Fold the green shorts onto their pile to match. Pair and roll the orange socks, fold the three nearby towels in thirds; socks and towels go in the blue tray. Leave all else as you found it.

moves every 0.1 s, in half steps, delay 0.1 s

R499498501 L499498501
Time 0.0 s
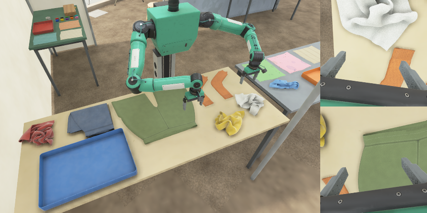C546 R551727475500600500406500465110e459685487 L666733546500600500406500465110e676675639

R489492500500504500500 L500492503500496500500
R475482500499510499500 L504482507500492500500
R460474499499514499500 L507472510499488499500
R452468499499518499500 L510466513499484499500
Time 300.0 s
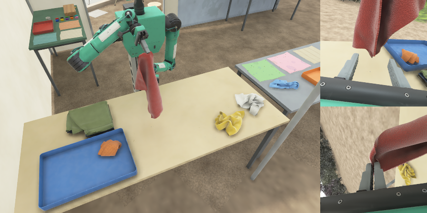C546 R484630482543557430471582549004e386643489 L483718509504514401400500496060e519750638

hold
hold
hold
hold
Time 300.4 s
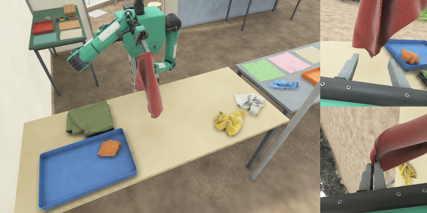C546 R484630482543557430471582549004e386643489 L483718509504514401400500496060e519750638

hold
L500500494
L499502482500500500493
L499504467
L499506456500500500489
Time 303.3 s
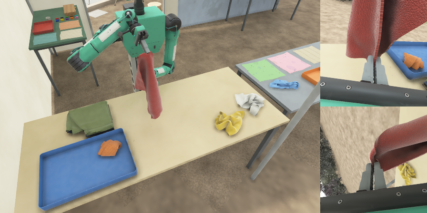C546 R484630482543557430471582549004e386643489 L482721493504514401400500496003e516751624

hold
hold
hold
hold
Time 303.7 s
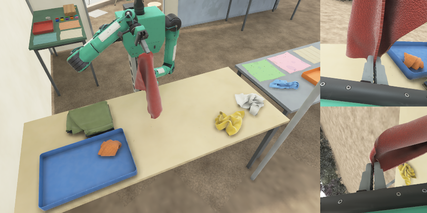C546 R484630482543557430471582549004e386643489 L482721493504514401400500496003e516751624

hold
hold
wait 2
R500498503500500500500 L504496504500504500500
R500500503501502501500 L510492504503508500500
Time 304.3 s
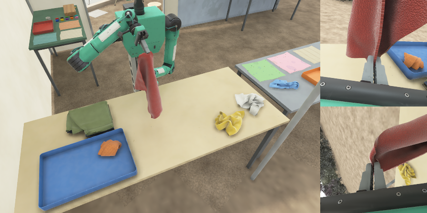C546 R483630482543558430471582549004e386643489 L482720493503514401400500497003e517751624

R499500501504502501500 L520490503504514501500
R499502499506502503500 L527488505506520500500
R497504497508504503500 L534484506506526500500
R496504499511504503500 L538480505507532499500
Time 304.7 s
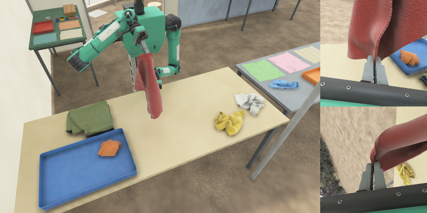C546 R483631481540562432471579554004e386643489 L488718493489518402401500511003e535750619

R494506497511504503500 L542478506510534499500
R493508496514506503500 L547476508511536497500e673438452
R493508496514506503500 L547476508510538496500
R492508497515504505500 L548474507510538496500
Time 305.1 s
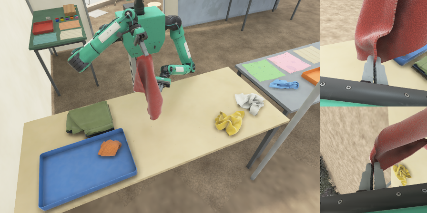C546 R481633480536570438471571564004e386643489 L499713494462526411408501539003e570738609

R490508496517504503500e496498501 L547474508513536496500
R492508494516504502500e489492503 L545474507511532495500
R492508494516504502500e486492503 L542476504511528495500
R492510494517504500500e489496503 L540476504513526493500
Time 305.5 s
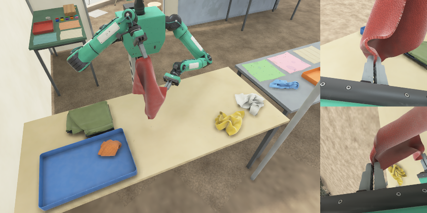C546 R480636478533577446472563573004e385642489 L508708494445536424419500559003e596715603

R493514493517504500500e490502501 L541476502511526492500
R495518491517502500500 L541474502513526490500
R495520489518502499500 L542472501514526489500
R496522487520502498500 L542470501513526488500
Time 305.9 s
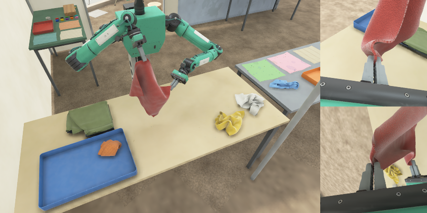C546 R479640475533584456474553581004e383644489 L518702494436547439431500573003e609694600

R495524486521502496500 L542468501513526485500
R495526486521502496500 L541470499514524483500
R496528484521500496500 L542468498514524483500
R496528484521500496500 L542470498513522482500
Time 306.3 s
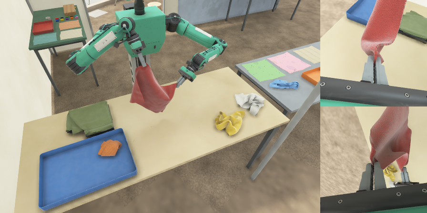C546 R478645472535588468476542588004e382649489 L526697493433559454443500582003e612684595

R497530483521500496500 L545470495512520480500
R497530483520498495500 L544474494512518480500
R500532483520496495500 L544474491513514479500
R499534482518496496500 L544476491512512478500
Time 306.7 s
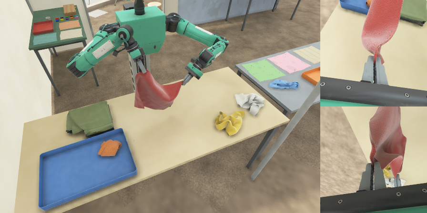C546 R478652468539590482476529593004e380655490 L537691491438572468455500589003e612676588

R499536479518494496500 L545478490510510476500
R502540476518494496500 L550478488512508475500
R503548472520494495500 L553478485513508471500
R505554468520494495500 L554480481515508466500
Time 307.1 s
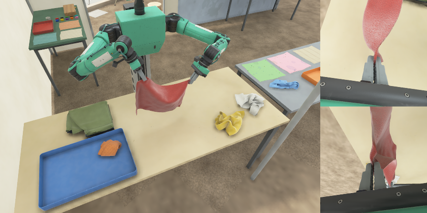C546 R478662462543590497473516595004e380661490 L547686488451585479461500592003e610667581

R505558465520492495500 L556478480515506466500
R505558465518492496500 L553478480515504466500
R505554468516494496500 L550482483513504468500e477450456
R505544473513494496500e514518500 L543484484509504472500
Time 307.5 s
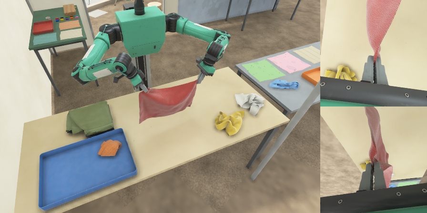C546 R480674453546588511468504595004e383668491 L559682483473596490464499593003e606657572

R502532482510496496500 L531486489506504480500
R502520490507498499500 L520490495504502487500
R500510497503498500500 L508496500502502493500
hold
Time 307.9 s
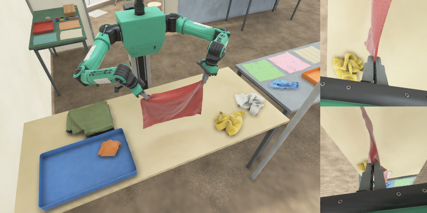C546 R480680450547587517465500594004e385670491 L564681481484599494466500594003e604652569

hold
L497498503500500500500
hold
hold
